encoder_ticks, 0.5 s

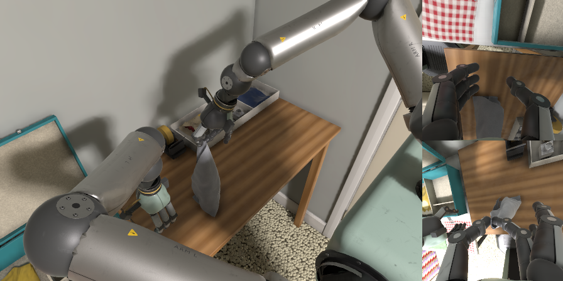R joints 133 18 -126 106 -43 15 -83, 579 -18 271, 31 23 -92, -7 -96 -26, 0, tips 0 -11 144, 23 78 145, 0 6 144, -23 78 145. L joints 113 32 -123 101 -65 11 -22, 560 194 135, 8 0 -100, 100 2 8, 49, tips 0 34 145, 23 -33 147, 0 -32 147, -23 -33 147. Torso joints 703. Base. Camera 96 404 886, 53 -49 -69, -70 -71 -3
3560,2251,611,3256,1559,2224,1106,0,0,-11,144,23,78,145,0,6,144,-23,78,145,3336,2414,647,3198,1311,2173,1798,49,0,34,145,23,-33,147,0,-32,147,-23,-33,147,703,0,0,2048

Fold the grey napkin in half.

3543,2303,597,3342,1562,2151,1151,0,0,-3,140,23,77,145,0,-4,140,-23,78,145,3336,2414,647,3198,1311,2172,1798,49,0,35,145,23,-33,147,0,-33,147,-23,-33,147,703,0,0,2048
